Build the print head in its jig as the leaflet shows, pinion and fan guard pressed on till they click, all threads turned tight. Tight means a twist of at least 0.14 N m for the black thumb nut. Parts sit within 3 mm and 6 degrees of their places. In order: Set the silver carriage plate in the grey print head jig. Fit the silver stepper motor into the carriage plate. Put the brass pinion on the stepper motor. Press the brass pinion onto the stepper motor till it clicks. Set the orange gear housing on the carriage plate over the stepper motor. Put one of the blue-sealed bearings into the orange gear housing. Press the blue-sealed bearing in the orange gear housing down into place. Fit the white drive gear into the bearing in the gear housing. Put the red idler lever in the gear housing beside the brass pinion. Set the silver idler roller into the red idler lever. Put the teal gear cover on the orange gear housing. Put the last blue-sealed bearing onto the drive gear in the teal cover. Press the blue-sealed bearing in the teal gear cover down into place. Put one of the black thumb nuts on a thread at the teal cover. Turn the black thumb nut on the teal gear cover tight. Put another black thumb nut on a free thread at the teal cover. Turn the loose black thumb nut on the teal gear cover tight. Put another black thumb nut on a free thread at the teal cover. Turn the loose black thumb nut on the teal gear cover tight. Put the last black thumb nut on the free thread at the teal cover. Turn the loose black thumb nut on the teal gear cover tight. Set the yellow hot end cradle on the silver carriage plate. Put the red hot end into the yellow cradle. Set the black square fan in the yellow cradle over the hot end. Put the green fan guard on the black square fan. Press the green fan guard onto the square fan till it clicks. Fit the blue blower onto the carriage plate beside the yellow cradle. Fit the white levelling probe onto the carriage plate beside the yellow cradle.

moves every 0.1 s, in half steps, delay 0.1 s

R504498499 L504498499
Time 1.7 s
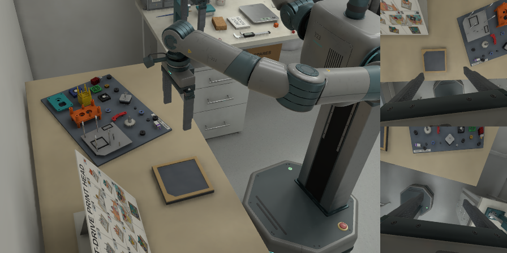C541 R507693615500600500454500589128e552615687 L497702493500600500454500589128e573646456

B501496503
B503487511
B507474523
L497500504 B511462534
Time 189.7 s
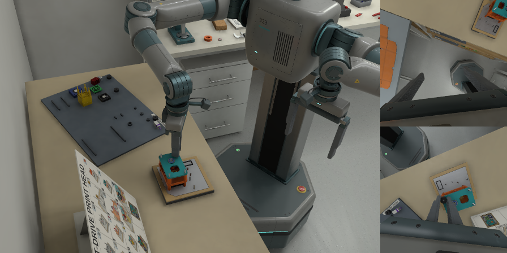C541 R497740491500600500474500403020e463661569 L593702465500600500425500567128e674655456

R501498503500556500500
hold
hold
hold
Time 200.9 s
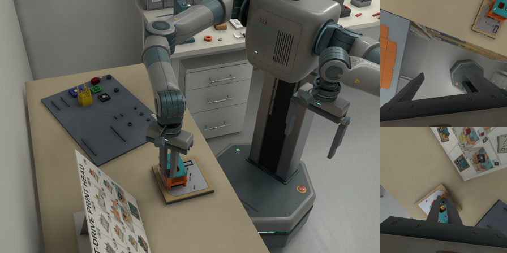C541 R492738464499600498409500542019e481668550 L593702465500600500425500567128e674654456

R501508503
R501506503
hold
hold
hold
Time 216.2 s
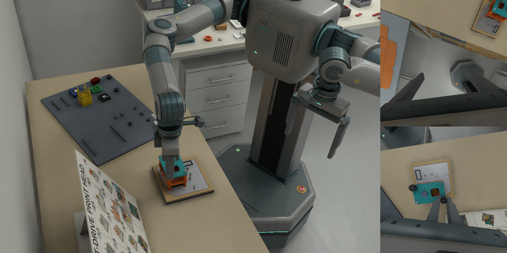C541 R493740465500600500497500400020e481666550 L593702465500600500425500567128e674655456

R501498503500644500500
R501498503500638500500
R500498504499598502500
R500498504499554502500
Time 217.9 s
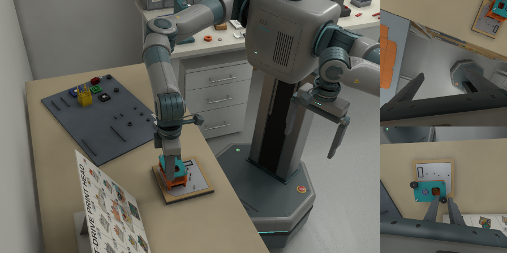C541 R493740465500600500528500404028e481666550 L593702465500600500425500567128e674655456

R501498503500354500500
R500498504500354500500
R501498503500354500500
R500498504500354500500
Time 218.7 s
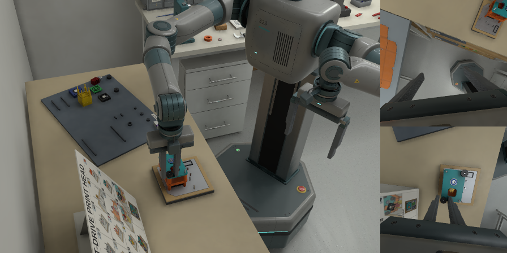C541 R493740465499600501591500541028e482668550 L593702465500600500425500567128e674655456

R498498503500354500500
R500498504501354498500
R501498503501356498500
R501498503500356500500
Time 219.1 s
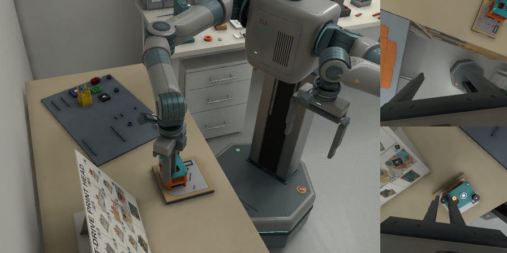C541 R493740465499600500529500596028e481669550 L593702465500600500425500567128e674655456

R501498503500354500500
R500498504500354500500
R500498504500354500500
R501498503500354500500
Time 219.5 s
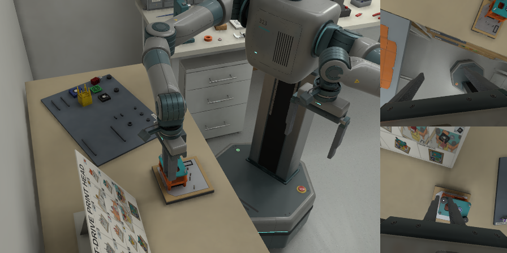C541 R493740465500600500447500585028e481669550 L593702465500600500425500567128e674655456

R501498503500362500500
R501496503500402500500
R501498503499448502500
hold
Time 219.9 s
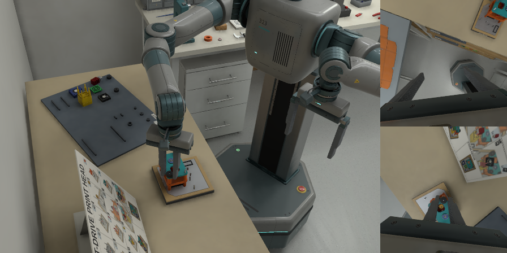C541 R493740465500600500402500522028e481670550 L593702465500600500425500567128e674655456

hold
R500496504500500500500
hold
hold
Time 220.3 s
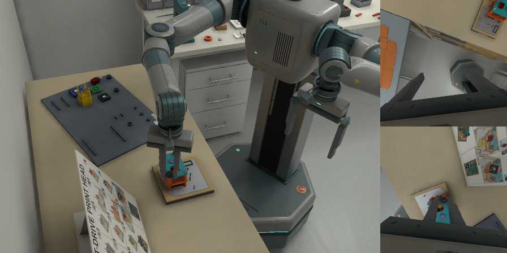C541 R493740465500600500401500514028e481670550 L593702465500600500425500567128e674655456

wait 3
R498498503
hold
hold
R500498504500548500488
R501498503500594500500
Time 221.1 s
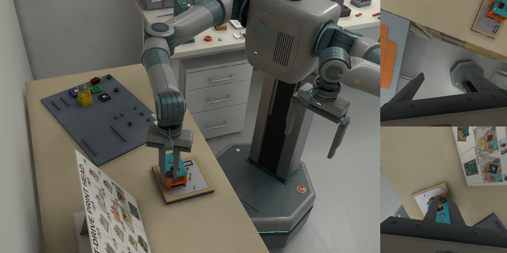C541 R493740465500600500401500515028e480670550 L593702465500600500425500567128e674655456

R500498504500632500500
R500498504500644500500
R500498504500646500494
R500498504500646500500
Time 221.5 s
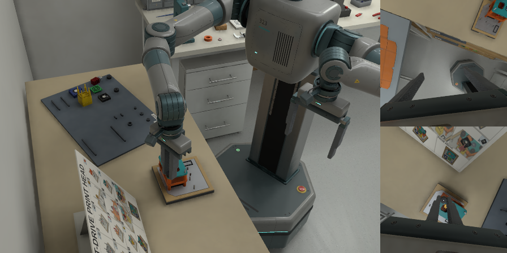C541 R493740465500600500437500577020e481670550 L593702465500600500425500567128e674655456

R500498504500646500500
R500498504500646500500
R500498504499646502500
R500498504499646502500
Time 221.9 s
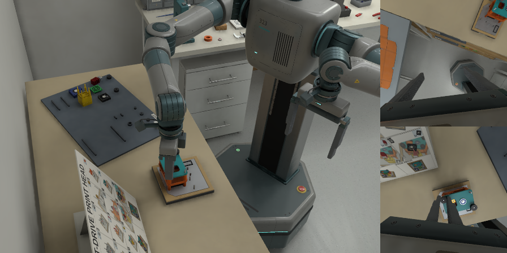C541 R493740465500600500517500599020e481669550 L593702465500600500425500567128e674655456

R500498504499646502500e507492497
R500498504500646500500
R500498504500646500500
R500498504500646500500
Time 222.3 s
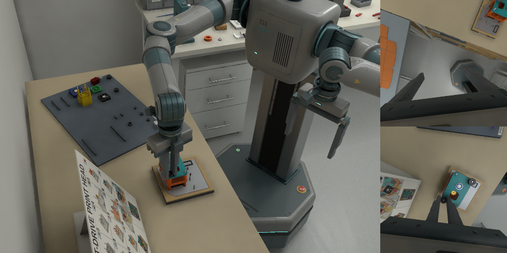C541 R493740465500600501586500552020e481668550 L593702465500600500425500567128e674655456

R500498504500646500500
R500498504500646500500
R500498504500646500500
R500498504500644500500
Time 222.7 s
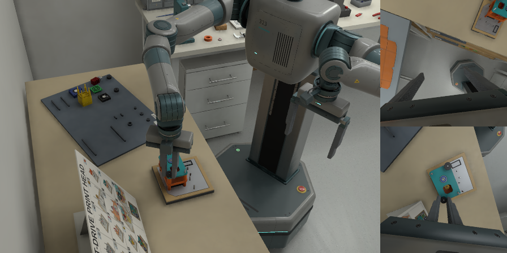C541 R493740465501600501595500469020e481667550 L593702465500600500425500567128e674655456

R500498504499644502500
R500498504500646500500
R500498504500646500500
R500498504500646500500
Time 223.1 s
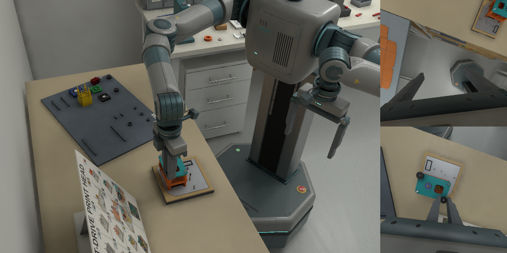C541 R493740465501600500540500408020e481666550 L593702465500600500425500567128e674655456

R500498504500646500500
R501498503500646500500
R501498503500646500500
R501498503500638500500
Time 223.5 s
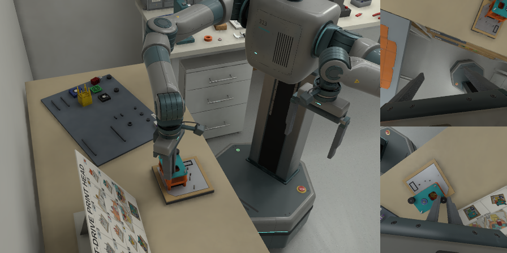C541 R493740465501600500457500410020e481665550 L593702465500600500425500567128e674655456

R501498503500598500500
R500498504500552500500
hold
R500498504500504500500
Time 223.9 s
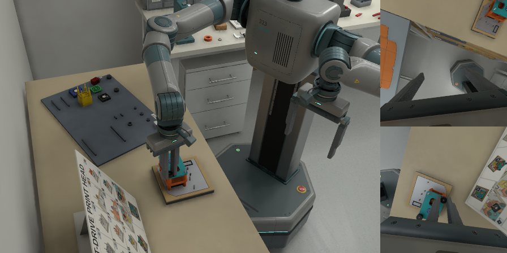C541 R493740465500600500417500445020e481664550 L593702465500600500425500567128e674655456

hold
hold
R501498503500452500510
R501498503500404500508
R501498503500368500500
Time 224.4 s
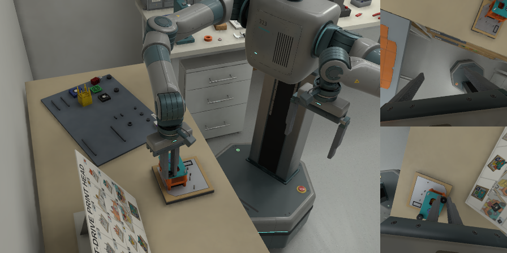C541 R493740465500600500419500441028e481664550 L593702465500600500425500567128e674655456

R501498503500358500500
R501498503500356500500
R500498504500354500500
R501498503500354500500
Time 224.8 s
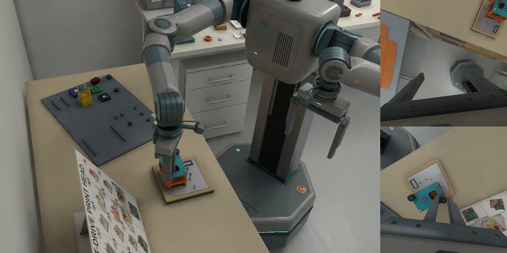C541 R493740465501600500485500401028e481666550 L593702465500600500425500567128e674655456

R500498504500354500500
R501498503500354500500
R500498504500354500500
R501498503498354499500
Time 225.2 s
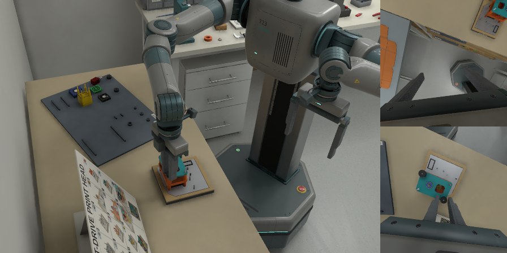C541 R493740465500600501565500424028e482667550 L593702465500600500425500567128e674655456

R501498503498354499500
R501498503498354499500
R500498504500354500500
R500496504500354500500
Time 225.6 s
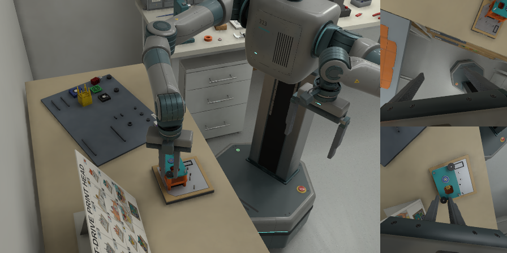C541 R493740465500600501600500499028e481668550 L593702465500600500425500567128e674655456

R501496503500354500500
R501496503500354500500
R501498503500354500500
R500498504500356500500
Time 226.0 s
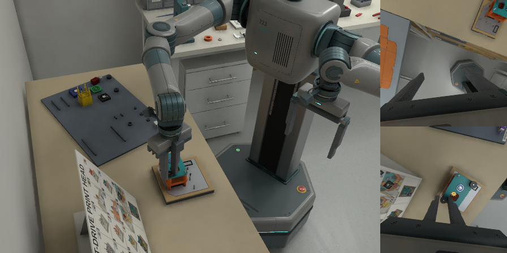C541 R493740465500600501566500575028e481669550 L593702465500600500425500567128e674655456

R498498503500356500500
R498498503500354500500
R501498503500354500500
R501498503500354500500
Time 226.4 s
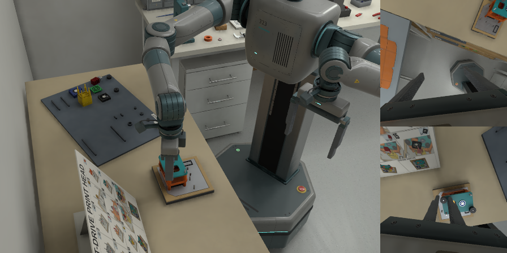C541 R493740465500600500487500599028e481669550 L593702465500600500425500567128e674655456

R501498503500354500500
R501498503500354500500
R501498503500362500500
R500498504500402500500
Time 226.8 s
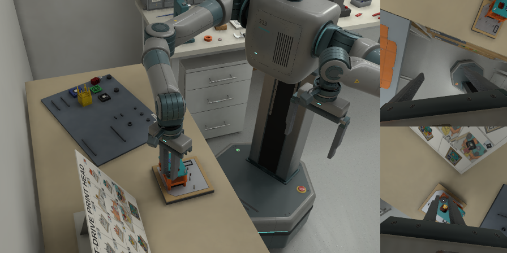C541 R493740465500600500416500555028e481670550 L593702465500600500425500567128e674655456

hold
hold
R501498503
hold
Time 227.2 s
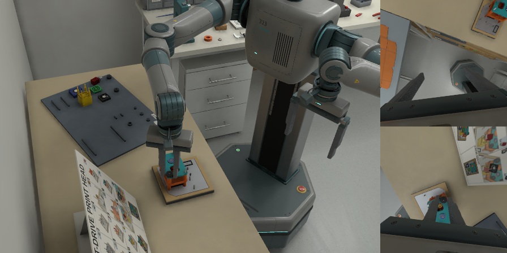C541 R493740466500600500401500515028e480670550 L593702465500600500425500567128e674655456

R501498503500508500472
R501498503500546500500
R501498503500592500500
R498498503499628502500
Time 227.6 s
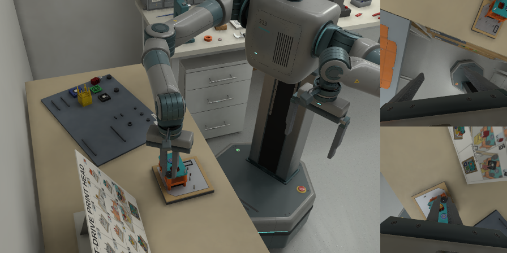C541 R493740465500600500404500528019e481670550 L593702465500600500425500567128e674655456

R498498503499642502500
R498498503499646502500
R500498504500646500500e508492495
R500498504500646500500
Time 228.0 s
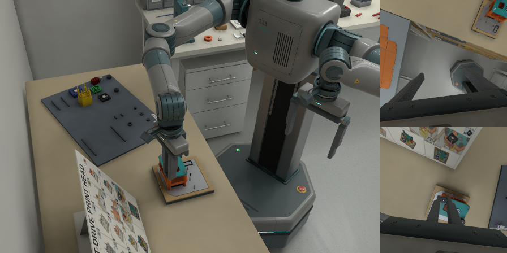C541 R493740465500600500455500589019e481670550 L593702465500600500425500567128e674655456

R500498504500646500500
R500498504500646500500
R500498504500646500500
R500498504500646500500
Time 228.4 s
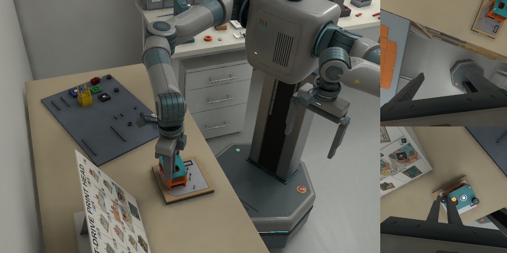C541 R493740465500600500538500593019e481668550 L593702465500600500425500567128e674655456

R500498504500646500500
R500498504500646500500
R500498504500646500500
R500498504500646500500
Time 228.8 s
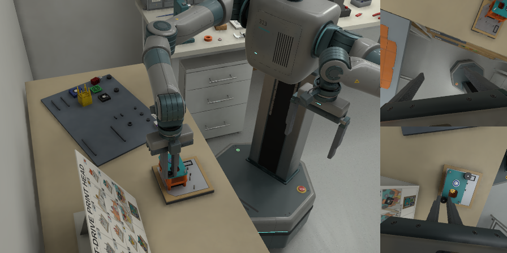C541 R493740465500600501595500532019e481668550 L593702465500600500425500567128e674655456

R500498504500646500500
R500498504500646500500
R500498504500646500500
R500498504500646500500
